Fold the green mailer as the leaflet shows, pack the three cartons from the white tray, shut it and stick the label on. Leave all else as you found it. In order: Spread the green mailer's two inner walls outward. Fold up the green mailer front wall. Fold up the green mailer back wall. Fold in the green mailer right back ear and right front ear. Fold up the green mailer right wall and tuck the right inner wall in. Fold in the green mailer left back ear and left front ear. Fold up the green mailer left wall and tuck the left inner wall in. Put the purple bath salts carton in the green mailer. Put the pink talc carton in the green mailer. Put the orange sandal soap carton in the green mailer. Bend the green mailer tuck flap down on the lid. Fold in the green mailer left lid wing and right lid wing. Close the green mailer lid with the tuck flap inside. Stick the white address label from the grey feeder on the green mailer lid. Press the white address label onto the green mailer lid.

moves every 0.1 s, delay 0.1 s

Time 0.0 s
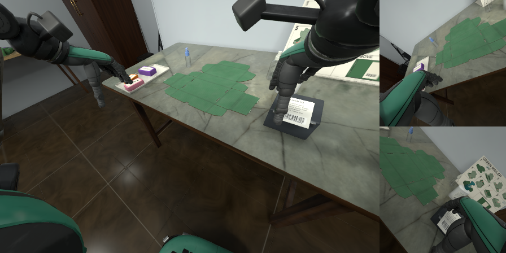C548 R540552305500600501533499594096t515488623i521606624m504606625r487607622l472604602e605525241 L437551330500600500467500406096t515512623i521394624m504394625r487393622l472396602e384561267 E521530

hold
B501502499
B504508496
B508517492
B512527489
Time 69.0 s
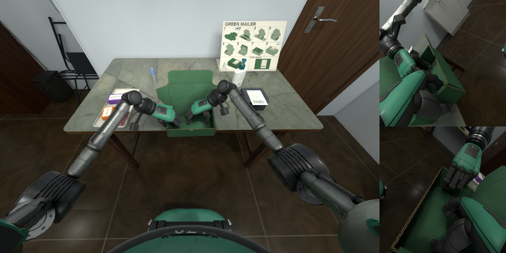C553 R509630351500600501400500502064t515511624i521596626m504586624r488589621l473592608e566586277 L474627343506598521400505502024t516470626i521426625m505437621r487442617l479462554e417593261 E500545

L498502501500499490500
L498501501500499490500
L497501501500499490500
L498501501500499492500
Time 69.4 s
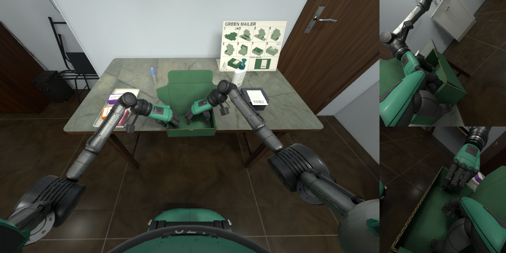C553 R509630351500600501400500502064t515511624i521596626m504586624r488589621l473592608e566586277 L474627343518596521402518502024t516471626i521426625m505438620r487441618l479462554e417594259 E500545

L498501501500499495500r501508496
hold
hold
Li500507501m499507501r501509498
Li501507501m500512493r501512494
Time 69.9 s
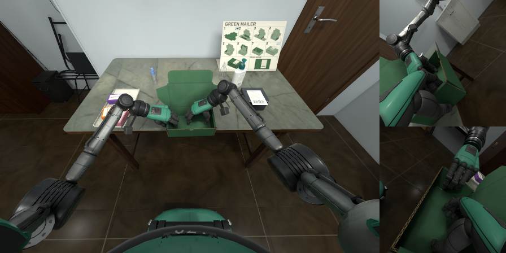C553 R509630351500600501400500502064t515511624i521596626m504586624r488589621l473592608e565586277 L473627343523595521403523502024t516471626i521426625m505438620r487441618l479462554e416595258 E500545

Li501514496
Li500514496
Li499514495
Lt501486497i499513495m500510494
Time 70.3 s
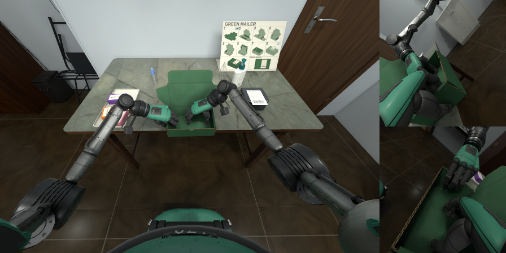C553 R509630351500600501400500502064t515511624i521596626m504586624r488589621l473592608e565586277 L474627342523595521403523502018t516472627i522437623m504440620r487442618l479462554e416595258 E500545

Li499513495m500509495r501509495
hold
Lt502484496
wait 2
L497502502500499499500i498513494m501512492r502512493
Lm501512493
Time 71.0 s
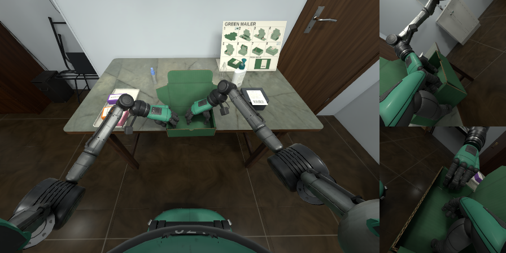C553 R509630351500600501400500502064t515511624i521596626m504586624r488589621l473592608e565586277 L474627342523595521403523502018t516473626i523439623m504441619r487443617l479462554e416595258 E500545

hold
Lt502483496i499512495r502510494
Lm500510494
hold
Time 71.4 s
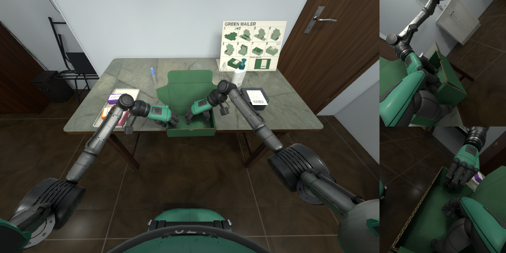C553 R509630351500600501400500502064t515511624i521596626m504586624r488589621l473592608e565586277 L474627343523595521403523502015t516473626i522442622m505444618r487445616l479462554e416595258 E500545

hold
hold
hold
hold
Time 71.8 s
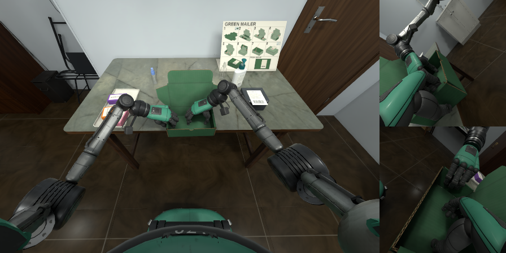C553 R509630351500600501400500502064t515511624i521596626m504586624r488589621l473592608e565586277 L474627343523595521403523502013t516472626i522444621m505444617r488446615l479462554e416595258 E500545

hold
Lt500500499i500497499m500494501r500494501
Lt498514498i499493499m500493499r501493500
Lt499512497i498493499m501492500r502490502
Lt499511498i497493499m501490502r502489502
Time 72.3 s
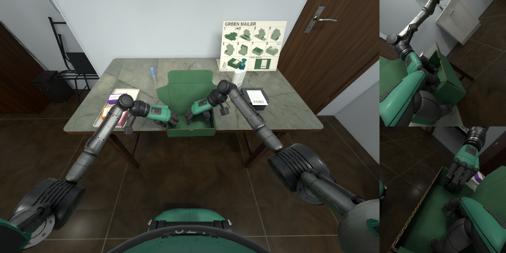C553 R509630351500600501400500502064t515511624i521596626m504586624r488589621l473592608e566586277 L473627343523595521403524502019t516474625i522440621m505440617r488441616l479462554e416595258 E500545

Lt500497500i499489502m500487505r500487503
Lt500491501i501486503m499487504r499487503
Lt501490501i502491503m499491504r498489503
Lt501493500i501495502m499495503r499493502
